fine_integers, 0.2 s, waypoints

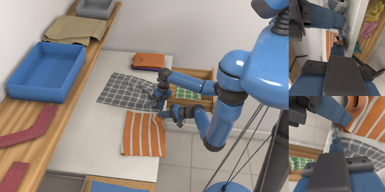R 590 -43 789, 3 6 -100, 46 88 7, 3. L 545 13 786, 85 34 -39, -36 -14 -92, 3. Base. Camera -313 1234 2083, 49 -62 -62, -77 -64 2
58973,-4312,78856,7435,30323,1103,281,54488,1252,78568,-17028,11530,-7594,258,0,0,0

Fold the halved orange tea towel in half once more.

58025,-4943,78828,7436,30326,1105,23,53401,580,78400,-17025,11532,-7602,0,20,22,-4
